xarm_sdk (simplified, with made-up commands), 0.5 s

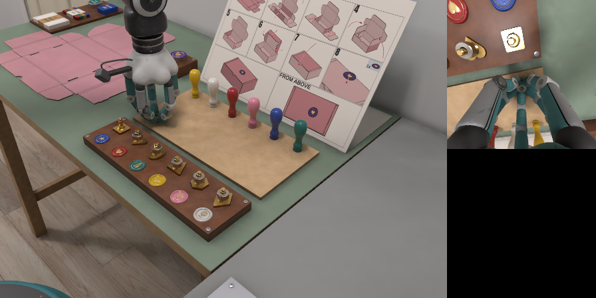R 544 -17 24, 0 0 -100, 80 60 0, 16, tips 0 -15 148, 15 -5 148, 10 13 148, -10 13 148, -15 -5 147. Camera 248 -753 527, 43 67 -61, 85 -53 1
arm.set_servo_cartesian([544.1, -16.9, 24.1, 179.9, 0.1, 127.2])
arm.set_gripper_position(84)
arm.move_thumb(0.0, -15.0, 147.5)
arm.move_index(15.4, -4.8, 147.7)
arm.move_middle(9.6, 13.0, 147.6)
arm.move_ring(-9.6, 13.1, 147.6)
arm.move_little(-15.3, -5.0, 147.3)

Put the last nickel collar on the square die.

arm.set_servo_cartesian([536.4, -18.4, 40.9, 179.9, 0.1, 127.2])
arm.set_gripper_position(0)
arm.move_thumb(0.0, -9.3, 143.6)
arm.move_index(6.6, -1.9, 142.4)
arm.move_middle(4.3, 6.7, 142.6)
arm.move_ring(-4.2, 6.3, 142.6)
arm.move_little(-7.9, -2.5, 142.3)
